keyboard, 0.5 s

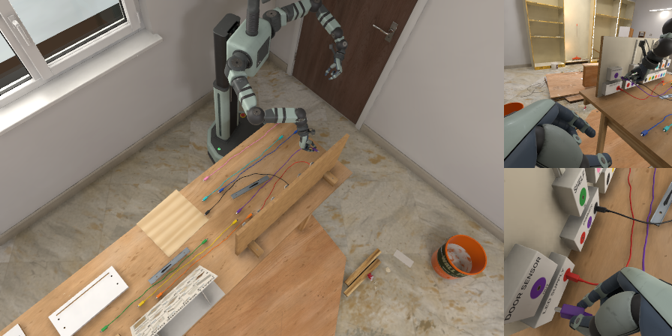R 424 1748 1085, 81 57 -10, -54 68 -49, 2, tips 11 29 105, 13 49 106, 5 38 53, -9 36 48. L 537 1669 1552, -67 62 -41, -52 0 85, 14, tips 13 -20 105, 13 -58 106, 5 -36 63, -8 -34 55. Base. Camera 1892, 4 88 48, 100 -5 0

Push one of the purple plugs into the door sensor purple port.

R> d13 f2 s14 i2 e4 x1
